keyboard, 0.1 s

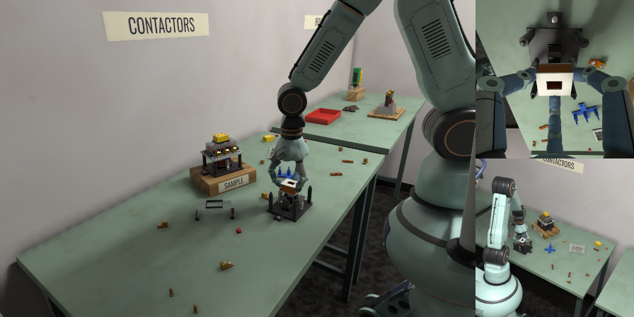R 145 424 774, 5 100 7, -41 -4 91, 44, tips 0 -34 146, 29 16 146, -21 12 146. Base. Camera 512, -1 41 91, 100 3 0

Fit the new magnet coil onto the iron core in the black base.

> f1 x15
